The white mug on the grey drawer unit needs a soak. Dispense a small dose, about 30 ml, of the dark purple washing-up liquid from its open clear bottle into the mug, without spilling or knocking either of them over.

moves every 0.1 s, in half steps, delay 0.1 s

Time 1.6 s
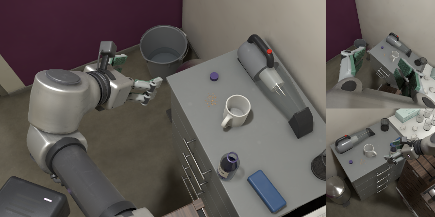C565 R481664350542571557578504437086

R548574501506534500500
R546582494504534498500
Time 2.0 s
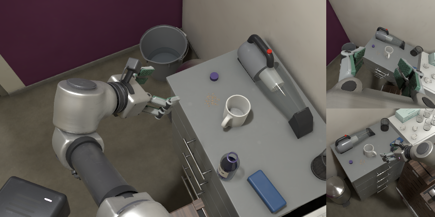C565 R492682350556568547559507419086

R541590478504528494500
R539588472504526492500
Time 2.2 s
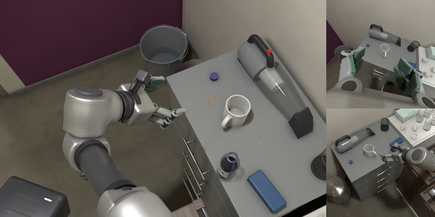C565 R497692348562567541549507413086

R536586466501522490500
R534584462501520488500
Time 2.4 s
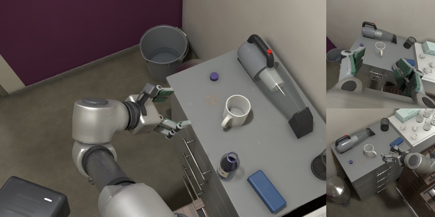C565 R501702345568564536541507409086

R534584456501518488500
R535582452499516488500
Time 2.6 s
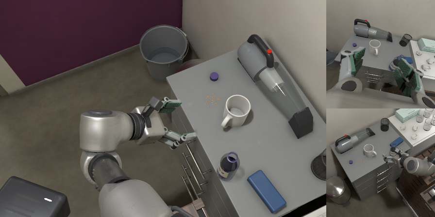C565 R504709342573561532536506407086

R537576448499514486500
R537574444499514484500
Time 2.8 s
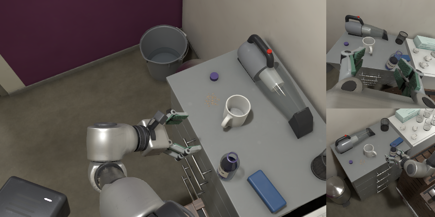C565 R509721335578556526529504405086

R535564444499512486500
R529550450499508488500
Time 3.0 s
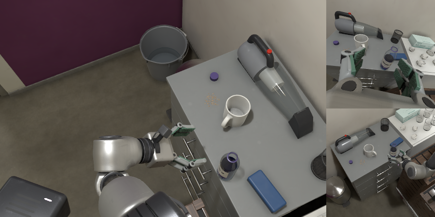C565 R513729329583551522525502403086

R522534461499504490500
R515522473500504494500
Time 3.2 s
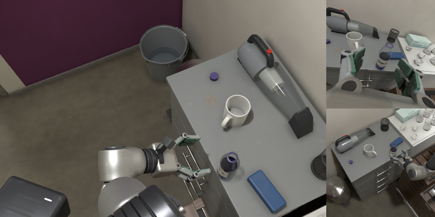C565 R516733325585548521523501403086

R509512483
R504504492498502498500
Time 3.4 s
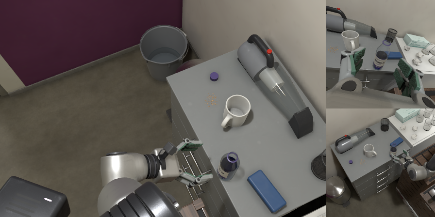C565 R518736322587546519522501402086

hold
R500498498500500500500
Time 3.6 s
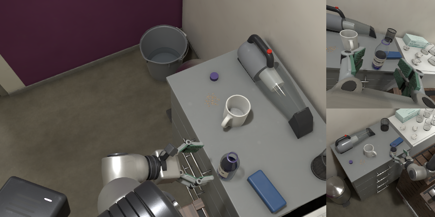C565 R518737322587545519521500402086

hold
hold
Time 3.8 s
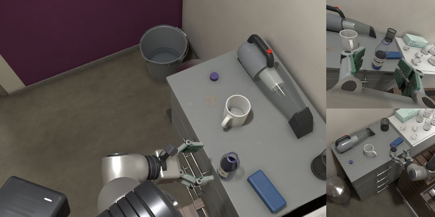C565 R519737322587545519521500402086

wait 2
R498496496
R498494496
R498494496
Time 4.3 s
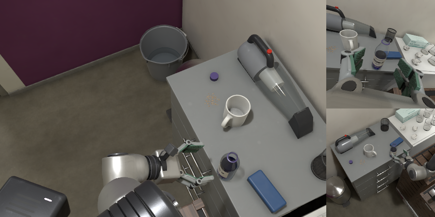C565 R518737322587546519521500402086

hold
hold
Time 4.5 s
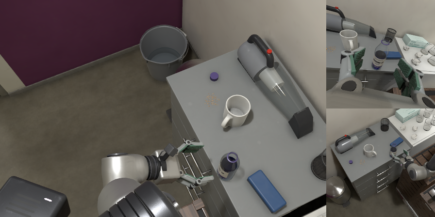C565 R518736321587546519521500402086

R504500498
R522514501
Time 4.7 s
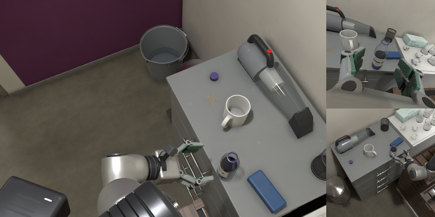C565 R518736321587546519521500402086

R546530506
R569542510
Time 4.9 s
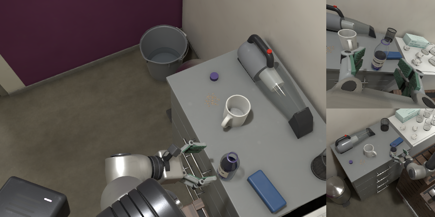C565 R522739322587546519521500402086

R581546512
R573540510
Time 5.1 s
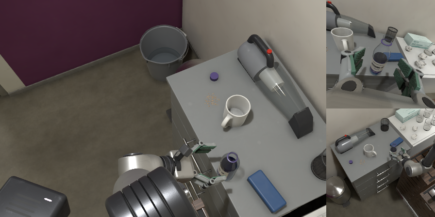C565 R530744323587545518521500402086

R559530509
R540520506
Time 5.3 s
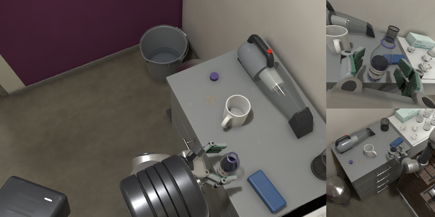C565 R536747324587545518521500402086

R524510503
R510504501
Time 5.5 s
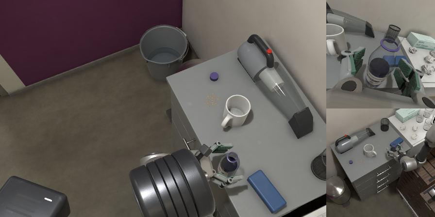C565 R542751325587546518521499402086

R506500500
hold
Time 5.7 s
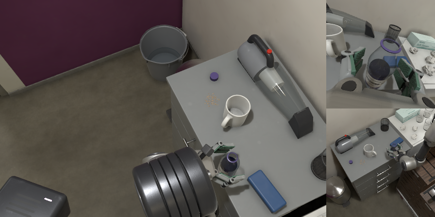C565 R543751326587546519521500402086

hold
hold
R498498498500500500466
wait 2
